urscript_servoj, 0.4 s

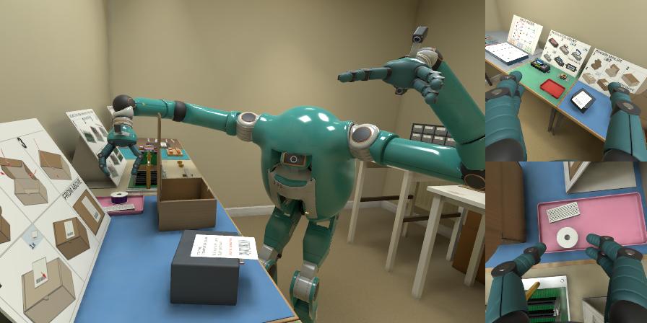R joints 88 94 -54 85 -64 68 -127, 598 -383 99, 32 39 -86, 76 -64 -1, 61, tips 0 -40 146, 12 39 147, -12 39 147. L joints 65 80 23 126 -112 85 -45, 530 316 384, 94 -19 -29, -15 -98 16, 126, tips 0 75 145, 12 -74 147, -12 -74 147. Torso joints 354. Base. Camera 1068 376 325, -82 -53 -20, -55 83 7
servoj([1.5383, 1.6334, -0.9394, 1.4888, -1.1241, 1.1828, -2.2207]) # right
rq_move(131) # right
set_thumb([0.000, -0.040, 0.146]) # right
set_index([0.012, 0.039, 0.147]) # right
set_middle([-0.012, 0.039, 0.147]) # right
servoj([1.1352, 1.3898, 0.4101, 2.2052, -1.9508, 1.4864, -0.7817]) # left
rq_move(0) # left
set_thumb([0.000, 0.075, 0.145]) # left
set_index([0.012, -0.074, 0.147]) # left
set_middle([-0.012, -0.074, 0.147]) # left
set_torso([0.354])
set_base([0.000, 0.000, 0.0000])

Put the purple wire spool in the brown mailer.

servoj([1.4815, 1.5945, -0.9447, 1.4736, -1.1213, 1.1182, -2.2913]) # right
rq_move(130) # right
